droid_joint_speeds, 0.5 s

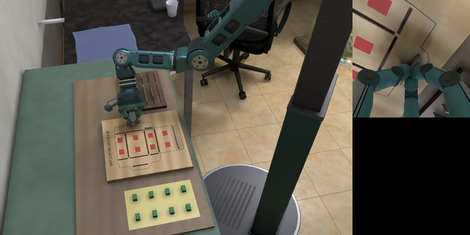R joints -22 26 64 39 -101 76, 448 218 44, 0 0 -100, 63 -77 0, 0, tips 0 -9 152, 6 3 151, -5 3 152. Torso joints 766. Base. Camera -134 980 1016, 33 -62 -71, -89 -46 0

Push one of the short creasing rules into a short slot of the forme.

[0.00, 0.02, -0.09, -0.01, 0.05, -0.04, 0.86, 0.000, 0.000, 0.000, 0.000, 0.000, 0.000, 0.000, 0.000, 0.000, 0.000, 0.000, 0.000, 0.000]
